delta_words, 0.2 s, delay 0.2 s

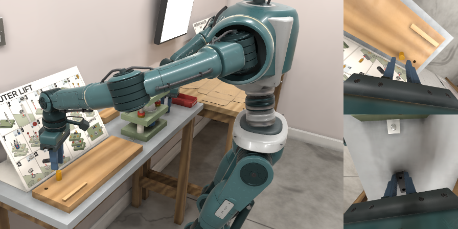R 21 697 1536, 1 100 0, -96 1 27, 19. L -305 628 935, -1 100 0, -12 0 -99, 27. Base. Camera 687, 3 43 90, 100 -7 0

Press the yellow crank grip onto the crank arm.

R left 4 up 45 close 19 L right 4 down 21 near 3 ccw 1
